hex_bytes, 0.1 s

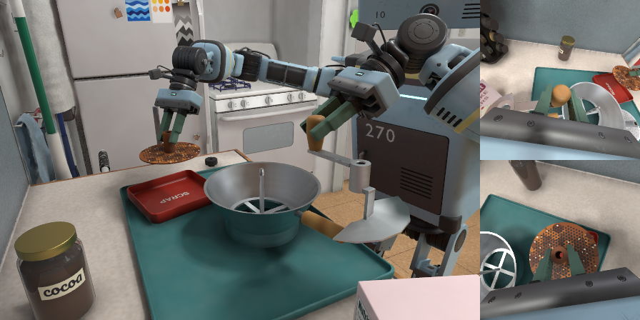R -188 255 793, -27 85 -46, -85 1 52, 27. L 114 157 514, -79 58 -20, -24 1 97, 29. Base. Camera 439, -1 37 93, 100 3 0

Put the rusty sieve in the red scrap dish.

77F8158CA7EA7F982BFFF800800800800800800FF6800800800
